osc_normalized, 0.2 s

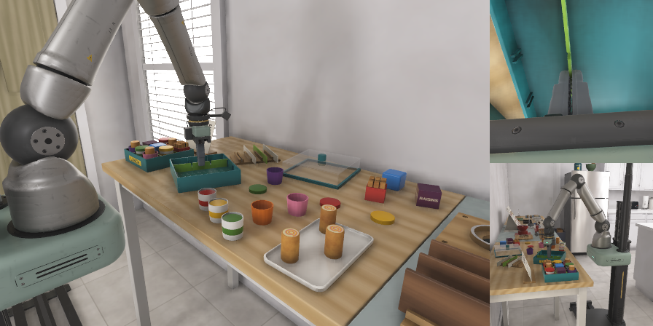R 462 130 44, 0 0 -100, -38 -92 0, 3. Base. Camera -38 -638 339, 63 71 -31, 74 -67 -1

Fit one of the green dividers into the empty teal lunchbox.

[0.000, 0.000, 0.000, 0.000, 0.000, 0.000, 0.73, 0.000, 0.000, 0.000]
